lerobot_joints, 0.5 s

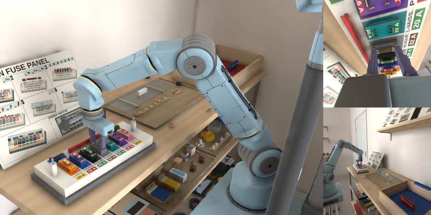R joints -47 32 -22 90 -7 72 95, 513 288 82, -1 -1 -100, -100 6 0, 37. Torso joints 424. Base. Camera -158 892 677, 50 -73 -47, -81 -59 5
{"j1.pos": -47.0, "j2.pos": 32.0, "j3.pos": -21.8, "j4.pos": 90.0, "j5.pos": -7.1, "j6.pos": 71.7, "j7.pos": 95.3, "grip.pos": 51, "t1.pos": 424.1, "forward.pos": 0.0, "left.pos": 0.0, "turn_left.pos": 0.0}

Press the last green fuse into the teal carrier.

{"j1.pos": -46.7, "j2.pos": 32.3, "j3.pos": -21.8, "j4.pos": 89.5, "j5.pos": -7.1, "j6.pos": 71.9, "j7.pos": 95.0, "grip.pos": 72, "t1.pos": 424.4, "forward.pos": 0.0, "left.pos": 0.1, "turn_left.pos": 0.0}
